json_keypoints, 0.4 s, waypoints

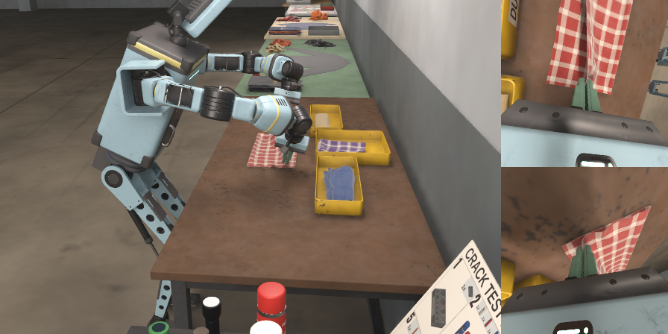R 530 -187 28, -23 45 -87, -97 1 26, 2. L 497 134 86, -17 -39 -91, -98 1 18, 2. Base. Camera 617 -1960 701, -11 92 -37, 99 12 -1
{"right": {"points": [557.2, -240.1, 132.0, 540.5, -186.8, 25.3, 519.3, -186.6, 30.9]}, "left": {"points": [517.5, 180.0, 194.8, 486.1, 133.7, 88.1, 507.7, 133.5, 84.1]}, "base": [0.0, 0.0, 0.000]}

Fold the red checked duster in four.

{"right": {"points": [559.2, -239.4, 129.6, 541.1, -186.7, 22.9, 521.8, -186.4, 28.1]}, "left": {"points": [515.0, 181.0, 195.0, 485.5, 132.7, 88.7, 505.3, 132.5, 85.2]}, "base": [0.1, 0.2, 0.000]}
